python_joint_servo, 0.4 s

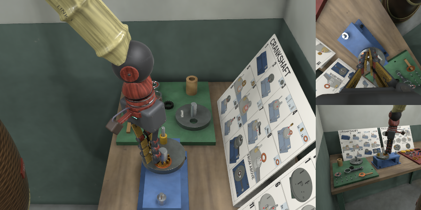R joints 20 13 36 96 3 30 -53, 548 -184 127, 10 -1 -100, -50 86 -5, 5. Torso joints 302. Camera 418 -713 743, 21 74 -64, 95 -31 -4
arm.servo_j([0.358, 0.223, 0.628, 1.668, 0.055, 0.526, -0.932])
arm.gripper.move(0.005)
torso.move(0.302)

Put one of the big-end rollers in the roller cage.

arm.servo_j([0.357, 0.223, 0.627, 1.667, 0.054, 0.528, -0.922])
arm.gripper.move(0.020)
